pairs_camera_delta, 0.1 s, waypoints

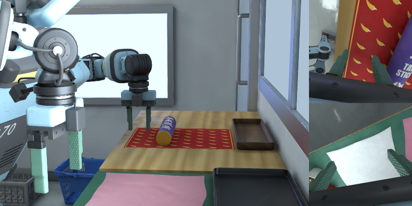R -160 118 786, 1 98 18, 29 -17 94, 110. L -51 79 1561, 1 98 18, 99 1 -12, 49. Base. Camera 391, -1 -98 -18

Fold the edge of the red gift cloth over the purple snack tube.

R: position x=+0 y=+0 z=+0 | L: position x=-2 y=+28 z=+5 rotation rx=+0.1 ry=-0.7 rz=+0.0 grip=-15 | base forward=+0 left=+0 turn_left=+0.0
